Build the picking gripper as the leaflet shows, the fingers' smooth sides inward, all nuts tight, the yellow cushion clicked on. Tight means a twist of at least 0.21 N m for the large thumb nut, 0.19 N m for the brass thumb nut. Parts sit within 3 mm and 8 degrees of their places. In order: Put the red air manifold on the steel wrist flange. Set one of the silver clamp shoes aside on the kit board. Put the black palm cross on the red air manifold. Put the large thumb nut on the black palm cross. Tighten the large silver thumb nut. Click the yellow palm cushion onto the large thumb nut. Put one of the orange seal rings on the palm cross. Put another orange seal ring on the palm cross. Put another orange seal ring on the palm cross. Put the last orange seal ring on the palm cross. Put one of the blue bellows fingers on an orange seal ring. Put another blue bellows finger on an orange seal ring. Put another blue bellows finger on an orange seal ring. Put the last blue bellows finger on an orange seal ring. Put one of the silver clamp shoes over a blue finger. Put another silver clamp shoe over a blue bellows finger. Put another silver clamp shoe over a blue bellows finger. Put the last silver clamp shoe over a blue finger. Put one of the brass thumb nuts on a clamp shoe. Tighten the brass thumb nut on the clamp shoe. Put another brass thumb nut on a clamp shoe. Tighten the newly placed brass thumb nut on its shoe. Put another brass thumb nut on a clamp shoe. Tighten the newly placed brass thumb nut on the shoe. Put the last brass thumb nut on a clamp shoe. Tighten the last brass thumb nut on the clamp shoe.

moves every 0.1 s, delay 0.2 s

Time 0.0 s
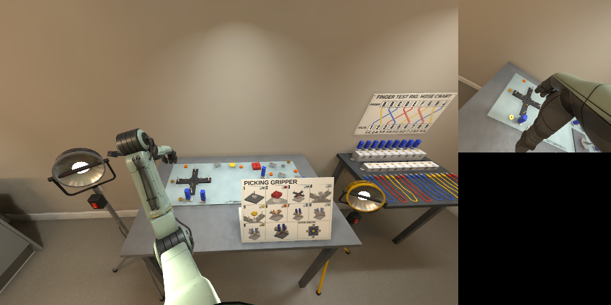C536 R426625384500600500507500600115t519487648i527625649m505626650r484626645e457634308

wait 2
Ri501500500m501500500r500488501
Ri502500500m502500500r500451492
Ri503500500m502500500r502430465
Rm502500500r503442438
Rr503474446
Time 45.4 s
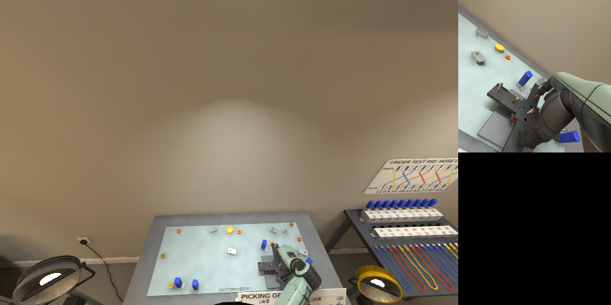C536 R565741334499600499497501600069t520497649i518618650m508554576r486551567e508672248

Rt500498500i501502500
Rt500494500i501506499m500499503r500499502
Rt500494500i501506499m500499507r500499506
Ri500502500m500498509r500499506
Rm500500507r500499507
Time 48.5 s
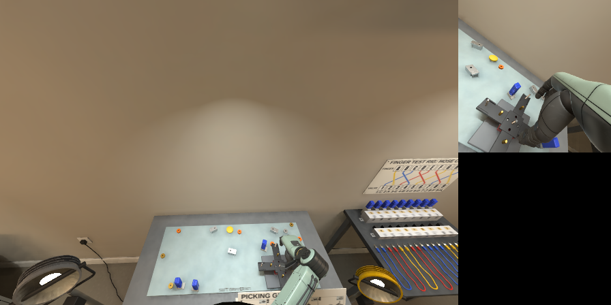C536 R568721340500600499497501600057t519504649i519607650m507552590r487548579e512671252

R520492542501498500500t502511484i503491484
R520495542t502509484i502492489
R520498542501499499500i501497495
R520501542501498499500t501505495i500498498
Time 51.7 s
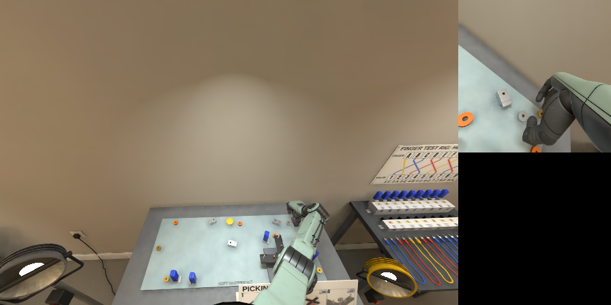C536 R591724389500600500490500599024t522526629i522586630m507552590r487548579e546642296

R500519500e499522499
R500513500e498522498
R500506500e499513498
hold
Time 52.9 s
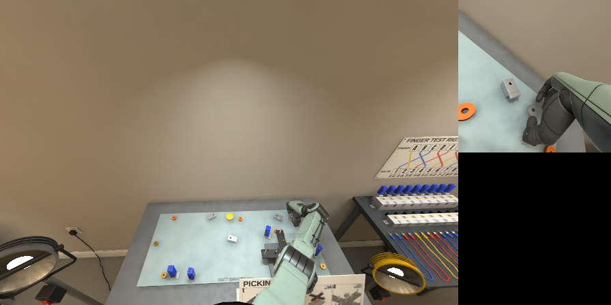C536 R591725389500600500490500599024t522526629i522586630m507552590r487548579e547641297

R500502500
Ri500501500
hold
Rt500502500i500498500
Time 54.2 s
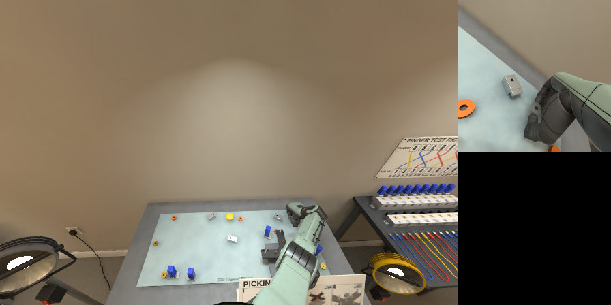C536 R592728389500600500490500599013t522532629i523577630m507552589r487548579e548639299

Rt500502498i500497498m501500497r500500498
Rt501505497i501495497m501500496r500500496
Rt501505498
Rt501505499i501494499m500500496r500500496
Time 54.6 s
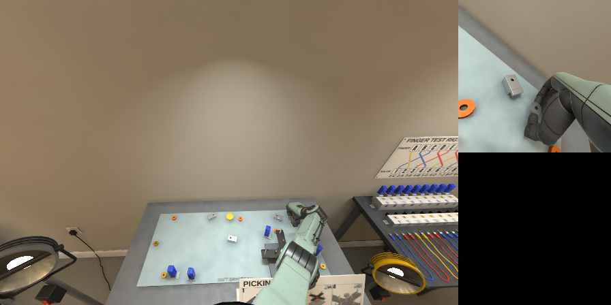C536 R592728389500600500490500599012t522533628i524576630m508552589r487548579e548639299

Rt500504499i501494498m500500496r500500497
Rm500500496r500500497
Rm500500496r500501497
R500500500
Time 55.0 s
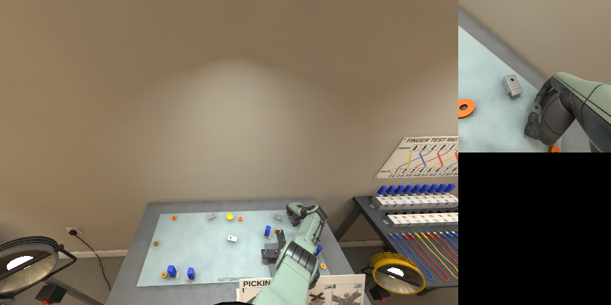C536 R592728389500600500490500599010t523535629i524576630m508552583r487548574e548639299

R500496500m500500496r500501497e499498499
R500490500e499492499
R500484500m500501498r500501498e500484500
R499479499e499482499
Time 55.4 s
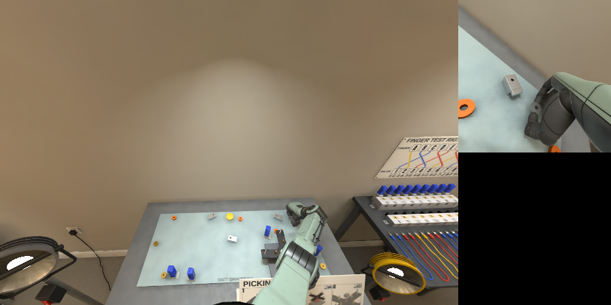C536 R592728389500600500490500599010t523535629i524576630m508552579r487550570e548639298

R499474499m500502499r500502498e497483497
R500475500e498482498
R500480500e500480500
R500481500e500480501
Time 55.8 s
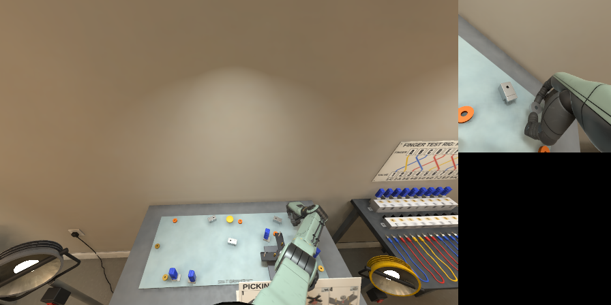C536 R592727389500600500490500599011t523535629i524576630m508553576r487551568e547641298

R500480500e500480500
R500480500e500480500
R500481500e500480501
R500481500e500480500
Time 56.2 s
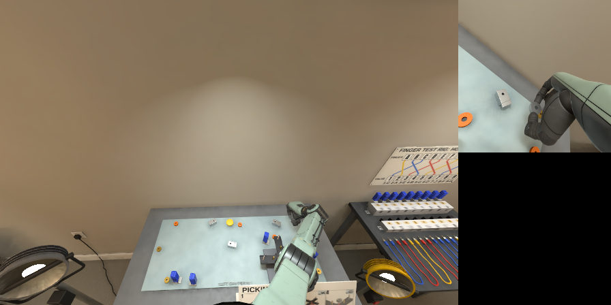C536 R592726389500600500490500599011t523535629i524576630m508554576r487552567e547641297

R500480500e499481500
R499481500e500481500
R499481500e500480500
R500480500e500479500
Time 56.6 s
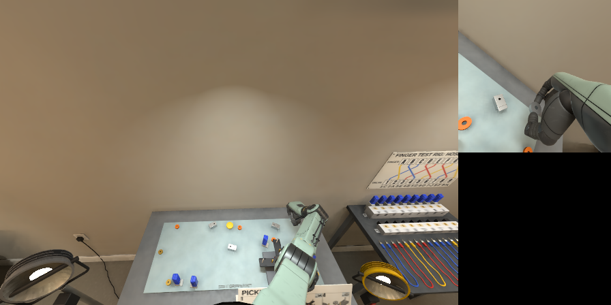C536 R592726389500600500490500599011t523535629i524576630m508554576r487552567e547641297

R500482500e501478501
R500487500e503476503
R500493500e502484503
Re500495501
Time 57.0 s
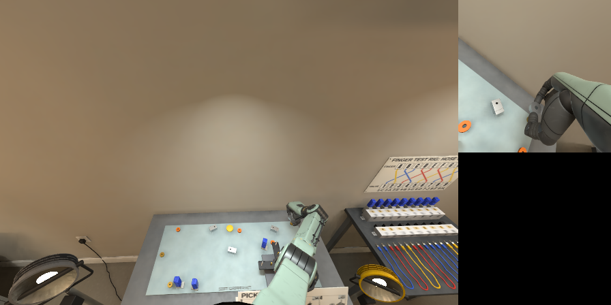C536 R592727389500600500490500599011t523535629i524576630m508554576r487552567e548640298

hold
R500499500
hold
hold
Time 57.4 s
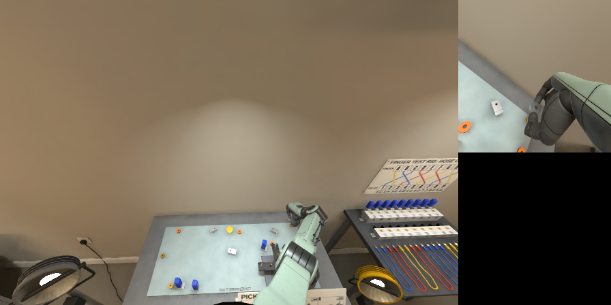C536 R592728389500600500490500599011t523535629i524576630m508554576r487552567e548639298

R499496499500502500500
R498490497500504500500
R496487493500508500500
R495488489500512500500
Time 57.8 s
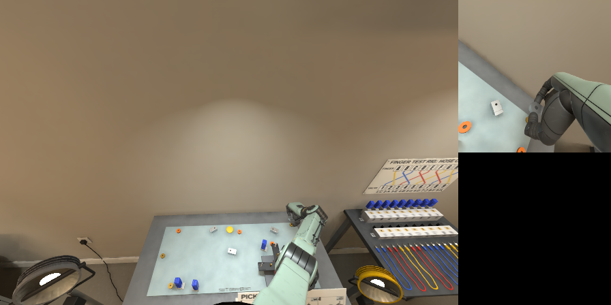C536 R592727389500600500491500600011t523535629i524576630m508554576r487552567e547641297

R493492486500515500500
R493494485500517500500
R493496485500518500500
R492496485500518500500
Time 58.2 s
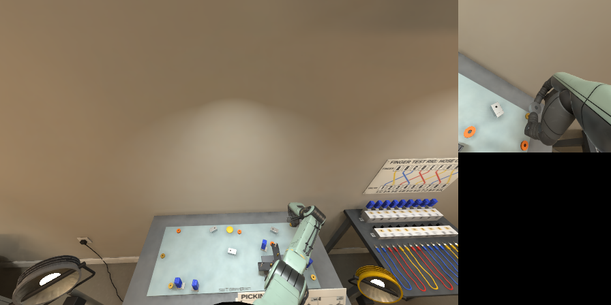C536 R589723385500600500508500600011t523535629i524576630m508554576r487552567e538652288

R492497484499519500500
R492498484499519500500
R492499484499518500500
R492499484500518500500
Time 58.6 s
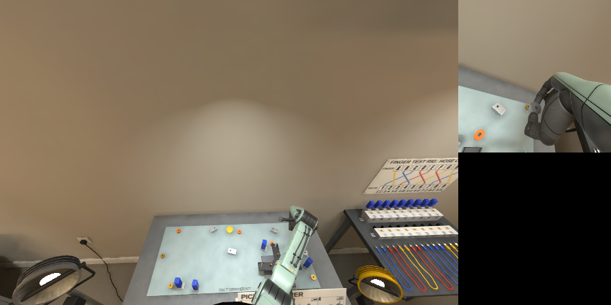C536 R586721378500600500535500594011t523535629i524576630m508554576r487552567e528660279

R492499484500519500500
R492500484499519500500
R492500485499518500500
R492500485499518499500
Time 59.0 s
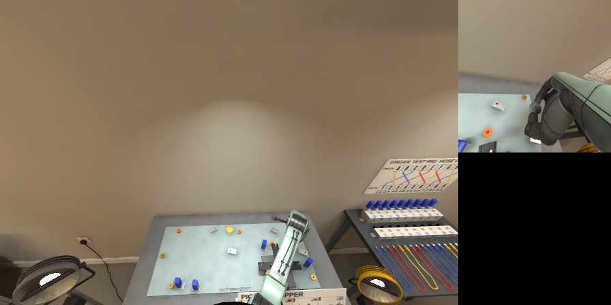C536 R583720371500600501560500580011t523535629i524576630m508554576r487552567e520665272

R492500484499519499500
R492500485499519500500
R492501484499518500500
R492501485500518500500
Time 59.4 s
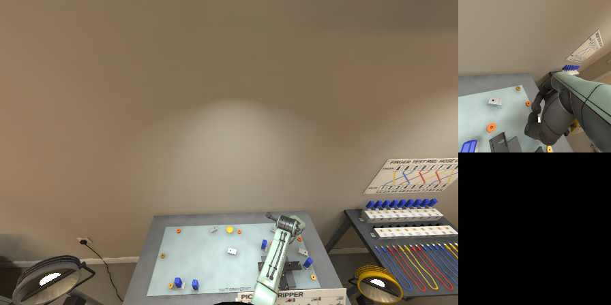C536 R579720364500600500581499559011t523535629i524576630m508554576r487552567e515668267

R492502484499518500500
R493501484499518500500
R493502485499519501500
R492503485499519501500
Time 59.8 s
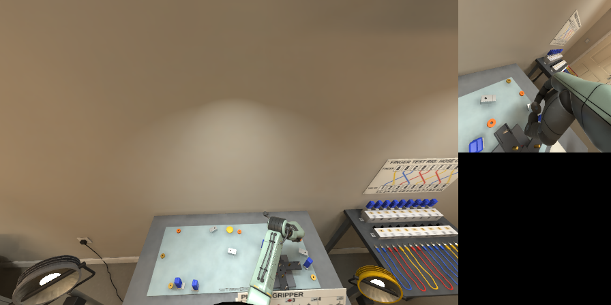C536 R576720357500600500594499534011t523535629i524576630m508554576r487552567e511669265

R492503485499518500500
R492504484499518500500
R492504484499519501500
R492505484499518501500
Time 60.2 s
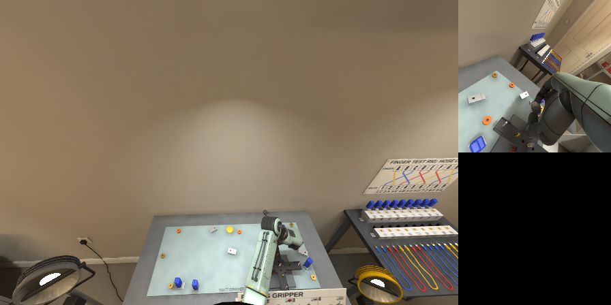C536 R573721350500600500600500506011t523535629i524576630m508554576r487552567e509669264

R492506484499518500500
R492507484499519500500
R492509485499519501500
R492512485499518501500
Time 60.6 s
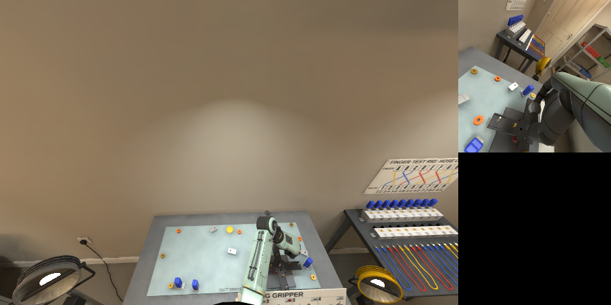C536 R569723343500600500598500478011t523535629i524576630m508554576r487552567e508669264

R493518486499517500500
R494524488499514500500
R496526492500510501500
R498523496
